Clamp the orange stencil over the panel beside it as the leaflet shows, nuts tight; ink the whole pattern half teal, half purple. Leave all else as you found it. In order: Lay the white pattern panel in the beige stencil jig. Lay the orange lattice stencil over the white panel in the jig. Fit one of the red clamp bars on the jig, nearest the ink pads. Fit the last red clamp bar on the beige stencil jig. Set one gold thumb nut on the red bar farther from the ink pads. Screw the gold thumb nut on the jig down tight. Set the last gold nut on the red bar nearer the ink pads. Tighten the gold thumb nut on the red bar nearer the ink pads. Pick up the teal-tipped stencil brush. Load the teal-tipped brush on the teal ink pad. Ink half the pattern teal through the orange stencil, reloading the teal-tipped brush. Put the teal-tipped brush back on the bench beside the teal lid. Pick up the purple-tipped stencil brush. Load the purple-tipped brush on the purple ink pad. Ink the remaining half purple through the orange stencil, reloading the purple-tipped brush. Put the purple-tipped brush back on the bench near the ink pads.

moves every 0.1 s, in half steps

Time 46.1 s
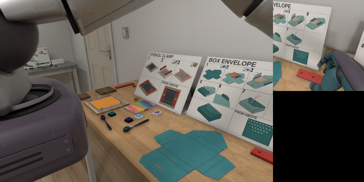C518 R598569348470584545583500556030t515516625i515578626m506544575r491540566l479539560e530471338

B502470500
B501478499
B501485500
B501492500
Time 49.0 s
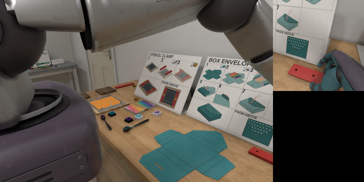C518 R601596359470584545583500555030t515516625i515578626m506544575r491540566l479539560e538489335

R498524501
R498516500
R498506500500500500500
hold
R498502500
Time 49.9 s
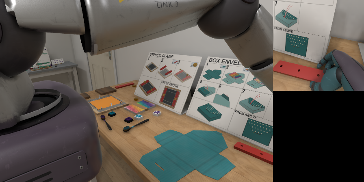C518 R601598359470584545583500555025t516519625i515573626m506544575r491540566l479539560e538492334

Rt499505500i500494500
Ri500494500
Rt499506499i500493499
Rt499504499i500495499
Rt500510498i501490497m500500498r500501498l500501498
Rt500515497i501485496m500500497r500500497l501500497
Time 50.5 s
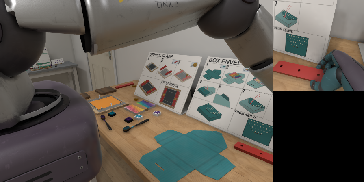C518 R601598360470584545583500555020t516521625i516569626m506544574r491540566l479539559e538492334

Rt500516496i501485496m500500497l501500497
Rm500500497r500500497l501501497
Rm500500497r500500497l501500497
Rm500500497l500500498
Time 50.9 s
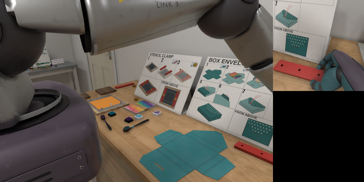C518 R601598360470584545583500555019t516522624i515568625m506544570r491540562l479540555e538492334

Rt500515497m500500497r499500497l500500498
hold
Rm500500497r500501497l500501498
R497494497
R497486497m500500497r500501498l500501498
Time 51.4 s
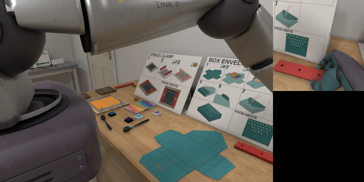C518 R601598360470584545583500555019t516522624i515568625m506544566r490540558l479540552e538492334

R492466498500504500500t500513497i502488497m500500497r499501499
R486446499500508500500t500509498i502492498m500501498l500501499
R474426498500516500500t500507499i501493499r500502500
R460416494500526500500m500501501l500500501
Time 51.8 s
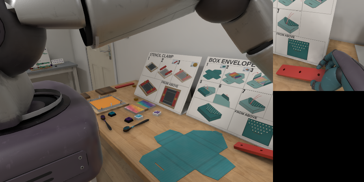C518 R599591359472584547586500551020t515522624i515568625m506545563r490542557l478541551e536483337

R446416493500534500500
R434426494498542500500t501509499i502491498m500500501
R428446492498544500500t501511498i502490497e448406536
R426464492500546502500t501512498i502488497m500500499r499500499l500501499e447428538
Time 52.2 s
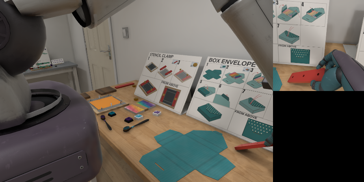C518 R589578358484584551595499530020t515522625i515568625m506545564r490543557l478541552e528463342

R426480492500546502500t501514497i501488497
R428488492500546502500t502515497i502486497
R428492492500546500500t502516496i502486496
R428494492500546500500
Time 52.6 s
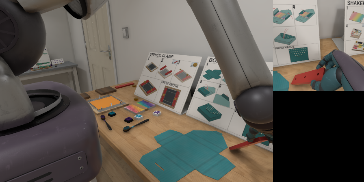C518 R577575357499584554600500502019t515522624i516568625m506545563r489543556l478542551e519454349

R428494492500546500500
R428494492500546500500t502515497e434488564
R428494492500548500500e427492568
R428494492500548500500e421494567
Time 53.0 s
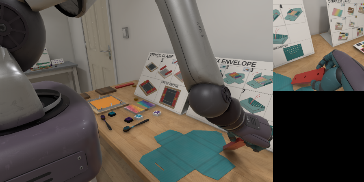C518 R565574356514584552597500474019t515522624i516568625m506545563r489543556l478542551e508452360

R428492492500548500500e414494565
R430492493500546500500e406496561
R430492493500548500500e399498559
R430492493500548500500e389500557
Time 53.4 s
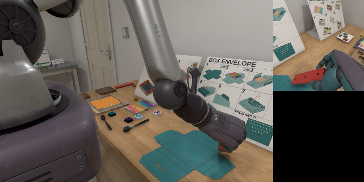C518 R555573355526584547587500451019t515522624i516568625m506545563r489543556l478542551e492451371

R430490493500548500500e378500552
R432486493500546500500e365504546
R436484492500544500500
R442482494500540498500
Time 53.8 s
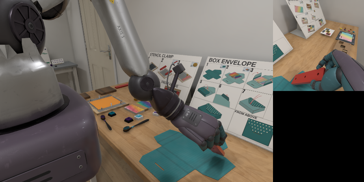C518 R542571353540585536568500426019t515522624i516568625m506545563r489543556l478542551e470451379

R455486497502530499500
R469490498502522499500
R486494499502512500500t503516497r500501499
hold
